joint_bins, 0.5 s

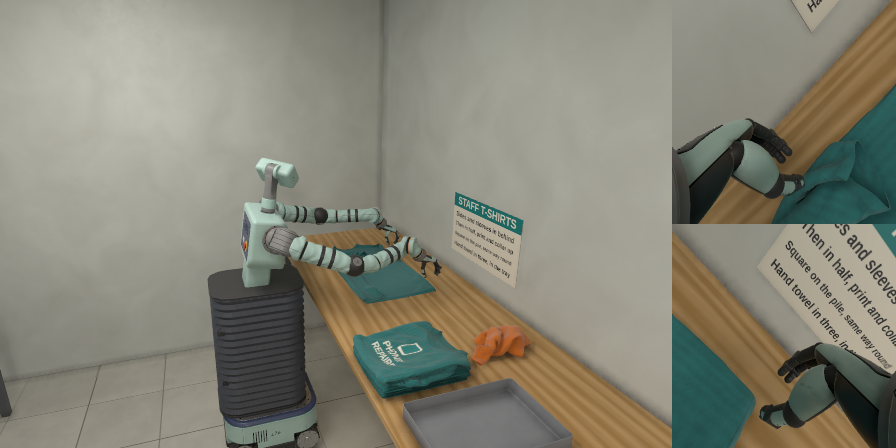R joints 69 30 -24 50 50 -68 38, 757 -245 88, 14 0 -99, 99 -1 14, 42, tips 12 12 104, 18 66 105, 3 66 105. L joints 79 30 -43 41 62 -65 43, 760 197 88, 7 0 -100, -100 1 -7, 26, tips 13 -20 105, 18 -59 105, 3 -59 105. Torso joints 205. Base. Camera -223 -1945 960, 28 91 -31, 95 -30 -1

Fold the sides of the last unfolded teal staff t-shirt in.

121 119 167 152 111 102 125 133 128 128 128 128 128 128 128 128 128 113 121 189 159 91 91 130 83 128 128 128 128 128 128 128 128 128 101 128 128 128
